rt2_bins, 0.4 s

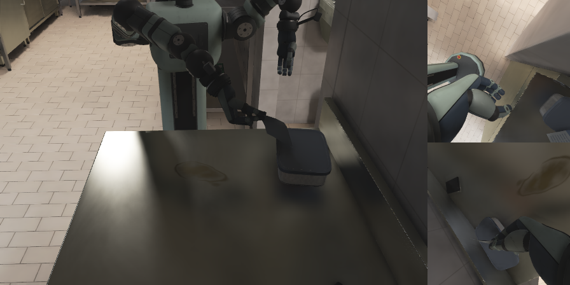R 712 84 1019, 52 85 -3, 30 -22 -93, 0, tips 12 34 106, 14 43 105, 5 37 56, -8 35 50. L 462 253 1023, 80 -31 -51, 47 -19 86, 22, tips 13 -22 104, 18 -57 105, 4 -56 105, -11 -57 102. Camera 1465 -193 1471, -81 18 -55, 21 98 0

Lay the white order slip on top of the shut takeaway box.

0 142 182 123 122 117 125 253 128 128 128 128 128 128 128 128 128 128 128 128 128 128 128 128 128 128 185 128 128 128 128 128 128 128 128 128 128 128 128
